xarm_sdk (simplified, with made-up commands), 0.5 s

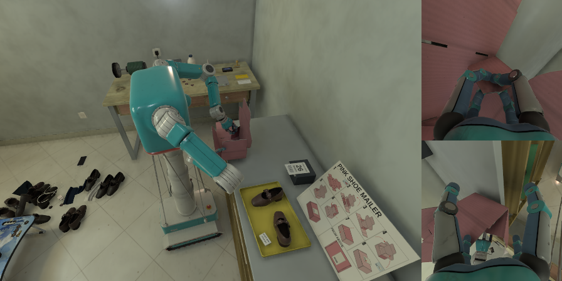R 259 -177 917, 68 29 -67, -50 85 -14, 126, tips 0 -73 123, 72 0 123, 0 73 123, -72 0 123. L 433 75 887, 52 -8 -85, 43 88 18, 0, tips 0 5 117, 8 0 120, 0 -9 121, -9 0 120. Base. Camera 53 -998 1842, 14 73 -67, 97 -25 -6
right.set_servo_cartesian([258.5, -177.2, 916.9, -167.9, 46.5, -140.8])
right.set_gripper_position(850)
right.move_thumb(0.0, -72.7, 123.3)
right.move_index(72.4, 0.0, 122.9)
right.move_middle(0.0, 72.8, 123.0)
right.move_ring(-72.5, 0.0, 123.2)
left.set_servo_cartesian([433.4, 75.0, 887.0, 167.8, 29.8, 148.1])
left.set_gripper_position(2)
left.move_thumb(0.0, 4.6, 116.6)
left.move_index(7.7, 0.0, 119.6)
left.move_middle(0.0, -9.1, 121.1)
left.move_ring(-9.4, 0.0, 120.2)
base.move(0.0, 0.0, 0.0)

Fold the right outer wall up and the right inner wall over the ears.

right.set_servo_cartesian([264.4, -142.2, 923.5, -171.2, 47.0, -142.3])
right.move_thumb(0.0, -72.6, 123.3)
right.move_index(72.7, 0.0, 122.8)
right.move_middle(0.0, 72.4, 122.8)
right.move_ring(-75.5, 0.0, 122.0)
left.set_servo_cartesian([432.7, 74.4, 884.7, 168.8, 29.7, 148.5])
left.set_gripper_position(0)
left.move_thumb(0.0, -14.9, 100.1)
left.move_index(-26.3, 1.0, 82.1)
left.move_middle(0.0, 24.9, 85.2)
left.move_ring(25.6, 1.0, 86.6)
base.move(0.1, 0.0, 0.0)
